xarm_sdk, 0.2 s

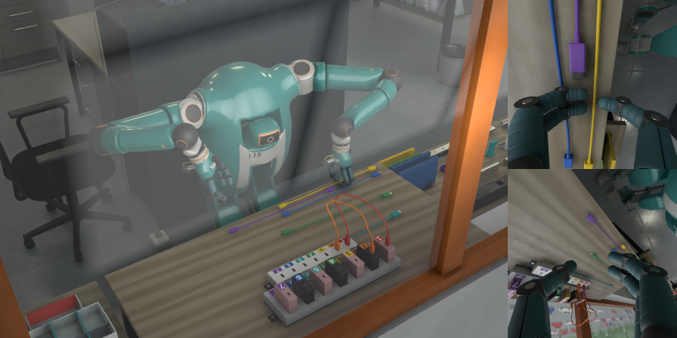R 368 -292 200, 9 42 -90, -75 62 22, 46, tips 0 -32 145, 12 31 147, -12 31 147. L 328 197 -2, 1 0 -100, -100 2 -1, 13, tips 0 16 128, 12 -15 130, -12 -14 130. Base. Camera 1655 -961 1233, -71 43 -55, 54 84 -4
right.set_servo_cartesian([368.3, -291.6, 199.6, 166.5, 21.6, -134.6])
right.set_gripper_position(307)
right.move_thumb(0.0, -31.9, 145.4)
right.move_index(11.5, 30.9, 146.7)
right.move_middle(-11.5, 30.5, 146.7)
left.set_servo_cartesian([328.2, 196.9, -1.8, -179.7, 0.3, -91.0])
left.set_gripper_position(91)
left.move_thumb(0.0, 16.3, 128.5)
left.move_index(11.5, -14.5, 129.7)
left.move_middle(-11.5, -14.1, 129.8)
base.move(0.0, 0.0, 0.0)

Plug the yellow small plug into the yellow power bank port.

right.set_servo_cartesian([369.3, -291.4, 199.7, 166.5, 21.6, -134.7])
right.set_gripper_position(309)
right.move_thumb(0.0, -32.0, 145.3)
right.move_index(11.5, 31.4, 146.6)
right.move_middle(-11.5, 30.6, 146.6)
left.set_servo_cartesian([327.1, 197.0, -6.8, -179.9, 0.3, -91.0])
left.set_gripper_position(36)
left.move_thumb(0.0, 11.3, 129.5)
left.move_index(11.5, -10.6, 131.0)
left.move_middle(-11.5, -10.1, 131.1)
